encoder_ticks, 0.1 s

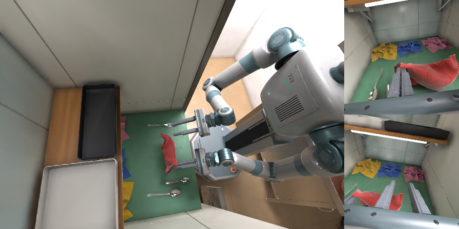R joints 24 9 -62 129 -29 -100 52, 551 0 1041, 88 0 -47, 0 -100 0, 41. L joints -11 5 -17 127 -19 -54 20, 556 169 932, 90 0 -44, 0 -100 0, 2. Torso joints 847. Base. Camera 696 257 1850, -16 -38 -91, -98 13 12
2323,2149,1340,3512,1713,908,2643,41,1922,2102,1856,3489,1832,1438,2281,2,847,0,0,2048

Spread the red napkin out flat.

2303,2174,1325,3528,1706,911,2658,43,1948,2112,1862,3520,1857,1386,2266,1,848,0,0,2048
